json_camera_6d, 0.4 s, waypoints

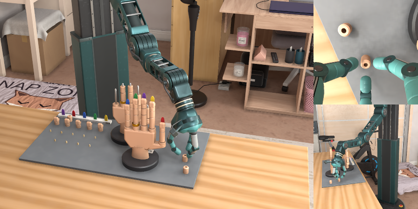R 95 153 1583, -1 88 48, -51 -42 75, 28, tips 0 -22 152, 19 11 152, -19 11 152. Base. Camera 1792, 1 -88 -48
{"arm": {"position": [0.095, 0.153, 1.583], "rotation": [-0.860, 0.241, -0.451, -0.511, -0.420, 0.750], "gripper": 0.028, "thumb": [0.000, -0.022, 0.152], "index": [0.019, 0.011, 0.152], "middle": [-0.019, 0.011, 0.152]}, "base": [0.000, 0.000, 0.000]}

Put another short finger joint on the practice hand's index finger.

{"arm": {"position": [0.094, 0.170, 1.591], "rotation": [-0.860, 0.238, -0.451, -0.510, -0.413, 0.754], "gripper": 0.028, "thumb": [0.000, -0.022, 0.152], "index": [0.019, 0.011, 0.152], "middle": [-0.019, 0.011, 0.152]}, "base": [0.000, 0.000, 0.000]}
